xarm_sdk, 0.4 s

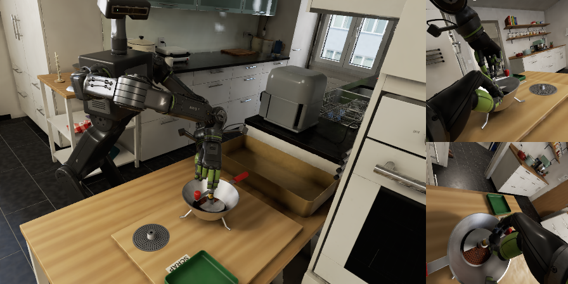R 555 -251 973, -1 -1 -100, 31 -95 1, 23, tips 16 28 124, 23 67 125, 6 67 125, -10 40 63, -21 39 57. L 481 -186 930, 7 -72 -69, -62 51 -59, 0, tips 14 -42 123, 23 -50 124, 5 -53 124, -10 -43 56, -22 -42 51. Base. Camera 766 -1016 1527, -25 86 -45, 94 33 10
right.set_servo_cartesian([555.3, -251.4, 973.3, 179.5, 0.7, 18.1])
right.set_gripper_position(206)
right.move_thumb(16.2, 28.4, 123.8)
right.move_index(23.4, 67.0, 124.9)
right.move_middle(5.7, 66.5, 125.0)
right.move_ring(-10.2, 40.1, 63.2)
right.move_little(-21.0, 38.9, 56.9)
left.set_servo_cartesian([480.9, -185.8, 930.4, -139.5, -24.5, -148.7])
left.set_gripper_position(0)
left.move_thumb(14.3, -42.3, 123.2)
left.move_index(22.9, -49.8, 124.1)
left.move_middle(5.3, -52.7, 124.2)
left.move_ring(-10.4, -42.9, 55.8)
left.move_little(-21.9, -41.6, 51.1)
base.move(0.0, 0.0, 0.0)

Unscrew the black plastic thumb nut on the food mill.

right.set_servo_cartesian([553.8, -253.4, 972.8, 180.5, 0.6, 68.2])
right.set_gripper_position(74)
right.move_thumb(16.2, 47.8, 117.8)
right.move_index(22.4, 57.0, 122.0)
right.move_middle(5.8, 55.5, 121.0)
right.move_ring(-10.2, 40.6, 58.6)
right.move_little(-20.5, 40.0, 54.2)
left.set_servo_cartesian([481.6, -185.5, 927.8, -140.0, -24.4, -148.3])
left.move_thumb(18.8, -71.0, 108.2)
left.move_index(21.2, -43.2, 121.3)
left.move_middle(4.9, -33.6, 111.4)
left.move_ring(-10.6, -43.2, 55.7)
left.move_little(-21.2, -40.8, 51.8)
